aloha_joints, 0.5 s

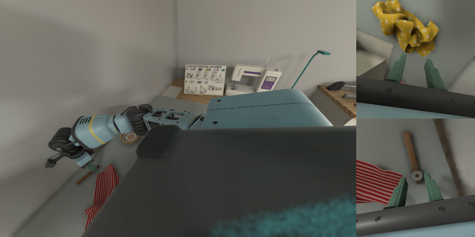R joints 91 23 -83 56 -105 80 -41, 615 -213 41, 0 -1 -100, 96 -27 0, 34. L joints 136 59 -118 126 97 -77 -17, 391 267 217, 1 0 -100, 99 16 1, 38. Torso joints 456. Base. Head -70 40. Camera 112 -80 601, 26 -72 -65, -94 -34 0
[2.380, 1.027, -2.064, 2.204, 1.696, -1.353, -0.300, 0.35, 1.590, 0.397, -1.449, 0.977, -1.828, 1.394, -0.715, 0.31, 0.456, 0.000, 0.000, 0.000, -1.228, 0.703]

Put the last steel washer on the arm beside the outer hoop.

[2.380, 1.027, -2.064, 2.204, 1.696, -1.352, -0.300, 0.35, 1.563, 0.370, -1.456, 0.908, -1.833, 1.353, -0.761, 0.31, 0.456, 0.000, 0.000, 0.000, -1.225, 0.704]
